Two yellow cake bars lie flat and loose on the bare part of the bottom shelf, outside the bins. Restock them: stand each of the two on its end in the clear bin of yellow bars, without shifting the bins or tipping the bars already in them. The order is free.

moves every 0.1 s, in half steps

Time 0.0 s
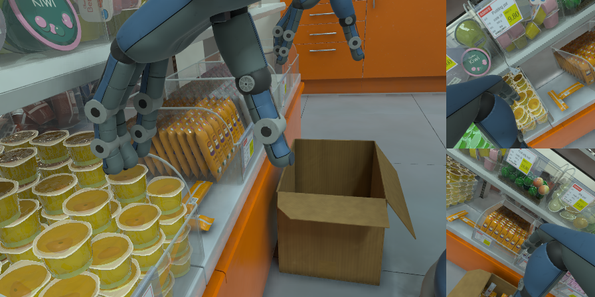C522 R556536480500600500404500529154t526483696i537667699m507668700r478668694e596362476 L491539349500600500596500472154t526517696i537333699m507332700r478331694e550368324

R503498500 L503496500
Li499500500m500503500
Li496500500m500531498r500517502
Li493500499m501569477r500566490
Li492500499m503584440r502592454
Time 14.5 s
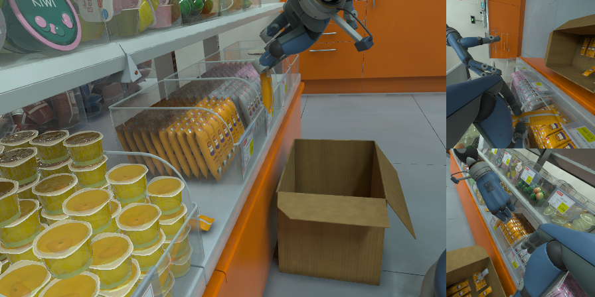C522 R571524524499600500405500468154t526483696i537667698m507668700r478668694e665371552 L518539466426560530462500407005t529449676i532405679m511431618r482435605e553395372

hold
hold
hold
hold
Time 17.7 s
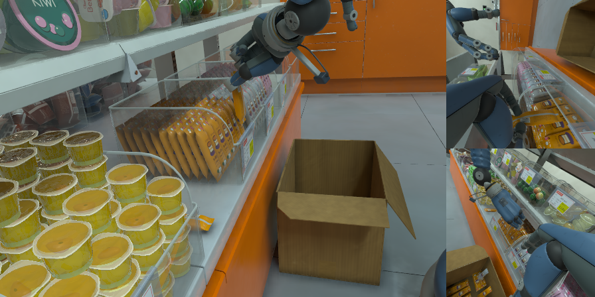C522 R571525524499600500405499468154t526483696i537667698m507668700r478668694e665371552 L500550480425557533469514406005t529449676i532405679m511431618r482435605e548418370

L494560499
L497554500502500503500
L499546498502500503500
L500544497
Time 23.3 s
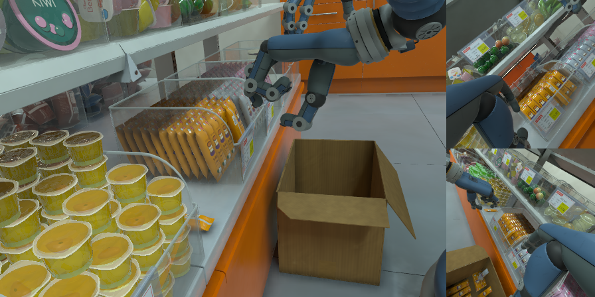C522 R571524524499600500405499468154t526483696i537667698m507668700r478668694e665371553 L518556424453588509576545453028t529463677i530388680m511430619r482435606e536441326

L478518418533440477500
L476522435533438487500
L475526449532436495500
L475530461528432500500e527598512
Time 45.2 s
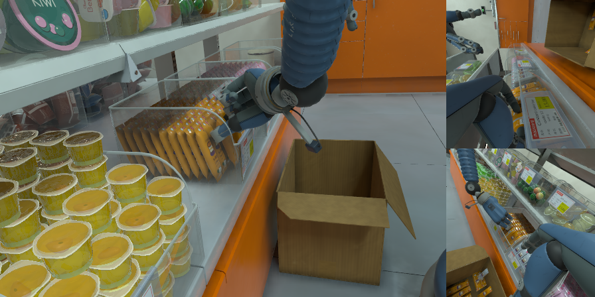C522 R571524524500600500405500468154t526483696i537667698m507668700r478668694e665371552 L491571460421551535469517406025t529460676i530389678m511430620r482436606e540454338

L512490496
L519482492
L527476492
L538468487
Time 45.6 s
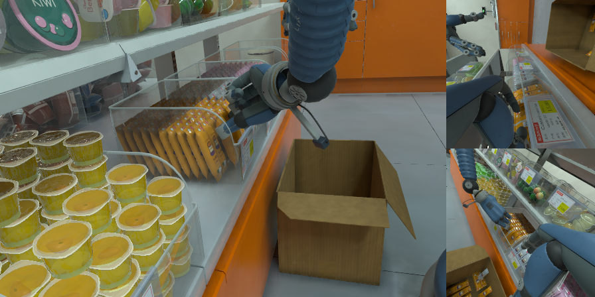C522 R571525524500600500405500468154t526483696i537667698m507668700r478668694e665371553 L495568459421551535469517406025t529460676i530389678m511430620r482436606e539452337

L546464484
L554460478e492476483
L561458474
L568456469
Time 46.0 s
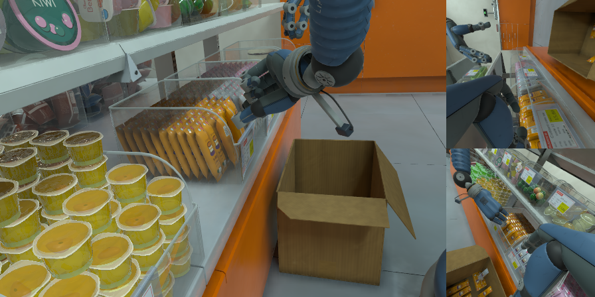C522 R570524524500600500405500468154t526483696i537667698m507668700r478668694e665371553 L506561455421551535469517406025t529460676i530389678m511430620r482436606e538445333

L575454466
L577452465e493470478
L578452464
L577454465
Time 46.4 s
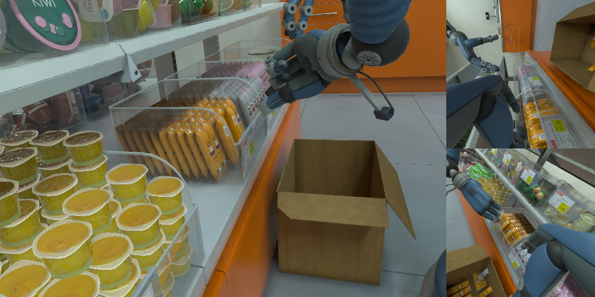C522 R571524524500600500405500468154t526483696i537667698m507668700r478668694e665371553 L520553449422551535469517406025t529460676i530389678m511430620r482436606e536439328

L571458467
L560464470e497484490
L548470477e498490491
L533478484
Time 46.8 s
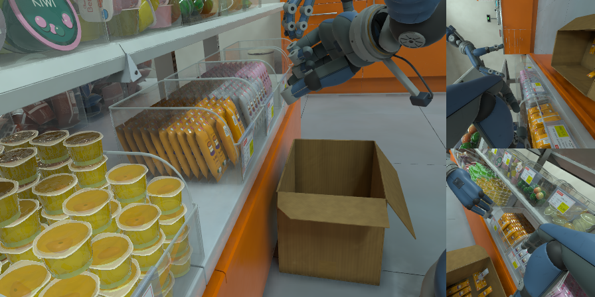C522 R571525524500600500405500468154t526483696i537667698m507668700r478668694e665372553 L531546444422551535469517406025t529460676i530389678m511430620r482436606e535435325

L518484491
hold
L503496498
hold
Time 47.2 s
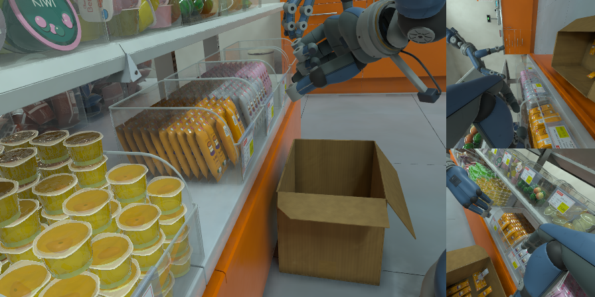C522 R570525524500600500405500468154t526483696i537667698m507668700r478668694e665371553 L532545443421551535469516406025t529460676i530389678m511430620r482436606e535434325

hold
hold
hold
hold
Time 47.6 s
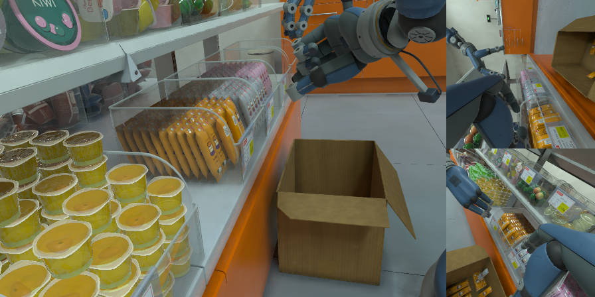C522 R571524524499600500405500468154t526483696i537667698m507668700r478668694e665371553 L532545443421551535469516406025t529460676i530389678m511430620r482436606e535434325

hold
hold
hold
hold
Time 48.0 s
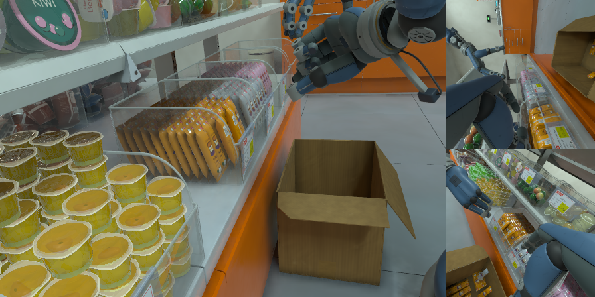C522 R571524524499600500405500468154t526483696i537667698m507668700r478668694e665371553 L532545443421551535469516406025t529460676i530389678m511430620r482436606e535434325

done
